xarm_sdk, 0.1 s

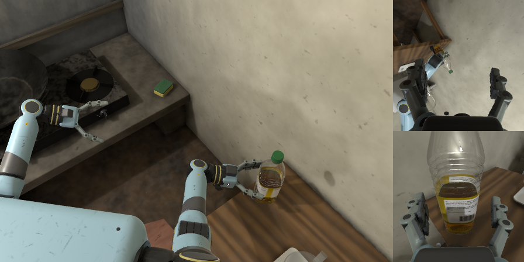R 531 -400 113, 10 -98 -18, -99 -10 0, 104. L 603 156 251, 28 -86 -43, 85 1 53, 104. Camera -48 -262 1146, 59 9 -80, 15 -99 -1
right.set_servo_cartesian([531.1, -399.8, 112.8, 178.8, -79.3, -83.0])
right.set_gripper_position(850)
left.set_servo_cartesian([602.7, 155.6, 250.7, 129.3, 47.1, 48.9])
left.set_gripper_position(850)

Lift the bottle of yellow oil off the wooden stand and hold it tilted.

right.set_servo_cartesian([533.0, -417.9, 109.3, 179.1, -79.2, -83.2])
left.set_servo_cartesian([602.7, 155.6, 250.4, 129.4, 47.1, 48.9])
